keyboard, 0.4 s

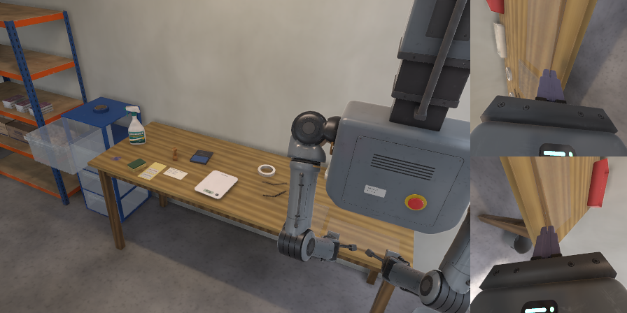R 682 1117 963, 35 61 71, 27 -79 55, 2. L 470 1118 1065, 35 61 71, -26 79 -55, 2. Base. Camera 1949, 2 54 84, 100 -3 0

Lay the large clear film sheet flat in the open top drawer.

R> d16 r73 w31 k3 j2 x2 L> d15 r72 w32 k3 j1 x2
